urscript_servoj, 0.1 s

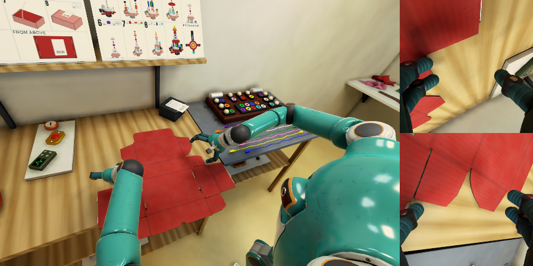R joints 70 49 -64 115 32 -78 77, 538 -105 62, 59 7 -80, 80 4 59, 103, tips 0 -63 144, 12 58 147, -12 58 147. L joints 73 54 -63 81 41 -56 -77, 692 264 49, 63 6 -77, 50 73 47, 73, tips 0 44 145, 12 -49 147, -12 -43 147. Torso joints 444. Base. Camera 237 421 701, 39 -64 -66, -76 -63 15
servoj([1.2189, 0.8590, -1.1208, 1.9998, 0.5544, -1.3605, 1.3508]) # right
rq_move(46) # right
set_thumb([0.000, -0.063, 0.144]) # right
set_index([0.012, 0.058, 0.147]) # right
set_middle([-0.012, 0.058, 0.147]) # right
servoj([1.2728, 0.9373, -1.0953, 1.4101, 0.7132, -0.9752, -1.3408]) # left
rq_move(108) # left
set_thumb([0.000, 0.044, 0.145]) # left
set_index([0.012, -0.049, 0.147]) # left
set_middle([-0.012, -0.043, 0.147]) # left
set_torso([0.444])
set_base([0.000, 0.000, 0.0000])

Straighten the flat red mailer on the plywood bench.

servoj([1.1365, 0.9470, -1.0394, 2.0034, 0.5666, -1.1673, 1.4028]) # right
rq_move(50) # right
set_thumb([0.000, -0.060, 0.145]) # right
servoj([1.2463, 1.0246, -1.0847, 1.5823, 0.7826, -1.0263, -1.3471]) # left
set_index([0.012, -0.047, 0.147]) # left
set_torso([0.445])
set_base([0.000, 0.000, -0.0004])
